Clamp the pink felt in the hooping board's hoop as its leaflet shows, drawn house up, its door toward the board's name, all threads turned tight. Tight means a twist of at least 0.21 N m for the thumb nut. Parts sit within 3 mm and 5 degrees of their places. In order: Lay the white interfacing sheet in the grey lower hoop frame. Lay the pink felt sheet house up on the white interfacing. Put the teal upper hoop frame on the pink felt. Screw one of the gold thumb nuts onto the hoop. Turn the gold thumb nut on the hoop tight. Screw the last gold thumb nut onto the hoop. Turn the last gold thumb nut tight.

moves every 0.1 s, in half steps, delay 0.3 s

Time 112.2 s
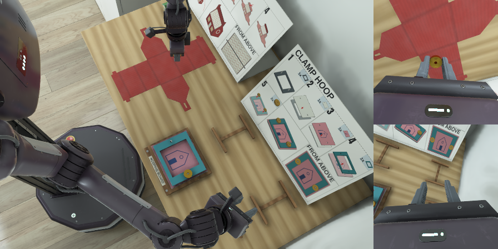C569 R542738281563571531567470432040e429695300 L493768412501600500487500599027e424679439

L490490380500442500500
L490492380500442500500
L490494380500440500500
L490498380500440500500
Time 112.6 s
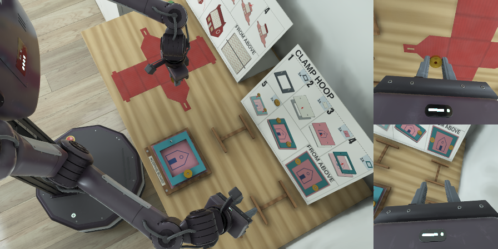C569 R542738281563571531567470432040e429695300 L491766386500600500445500584027e425687424

L490502382500442498500
L489508386500444498500e483512426
L488514393498448498500e482508430
L490522417500458498500e493500448
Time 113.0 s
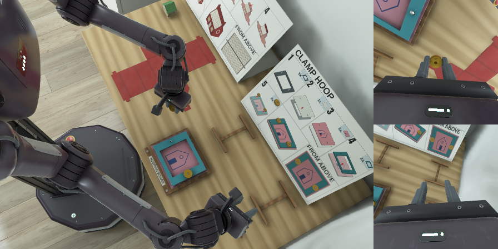C569 R542738281563571531567470432040e429695300 L489766359500600500414500551027e425691406

L494528444500472498500
L498520474500486498500
L501506496
hold
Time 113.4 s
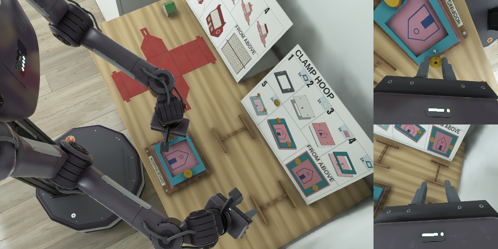C569 R542738281563571531566470432040e429694300 L487771339499600501402499521027e423691393

L498498502498500498500
hold
L498498502500500500500
L498498502
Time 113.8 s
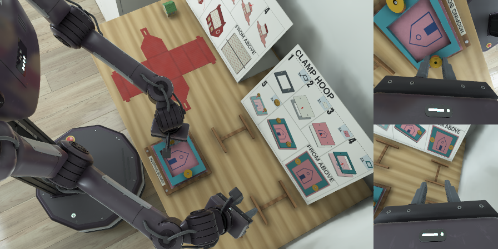C569 R542738281563571531567470432040e429694300 L488772338500600500402500519027e423691393

L498502502500504500500
L499506504500512500500
L499506504500522500500
L498508502500528500500
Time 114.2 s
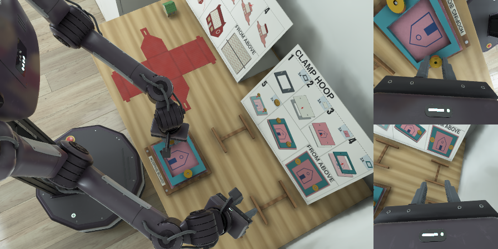C569 R542738281563571531567470432040e429694300 L488772338500600500402500520027e423691393

L498508502500532500500
L498508502500530500500
L496504503500518500500
L498500500500506500500
